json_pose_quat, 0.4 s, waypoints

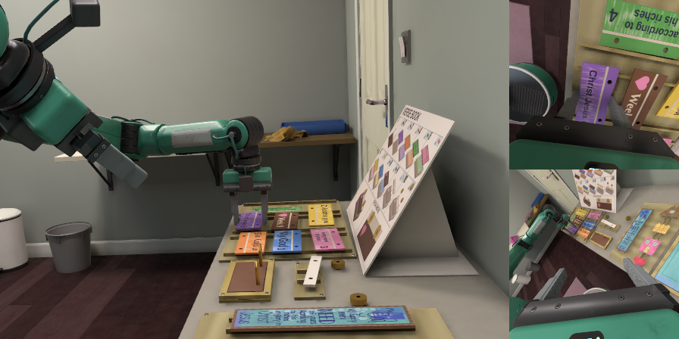R 558 -89 283, 14 78 -61, 78 -47 -42, 110. L 544 515 19, 0 0 -100, 98 18 0, 56. Camera 870 -590 354, -26 95 -18, 96 26 -6
{"right": {"position": [0.558, -0.089, 0.283], "rotation": [0.368, -0.819, -0.363, -0.248], "gripper": 0.110}, "left": {"position": [0.544, 0.515, 0.019], "rotation": [0.002, 0.642, 0.767, 0.001], "gripper": 0.056}}

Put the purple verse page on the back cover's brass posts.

{"right": {"rotation": [0.369, -0.819, -0.363, -0.249]}, "left": {"position": [0.544, 0.515, 0.027], "rotation": [-0.002, 0.641, 0.768, 0.001]}}
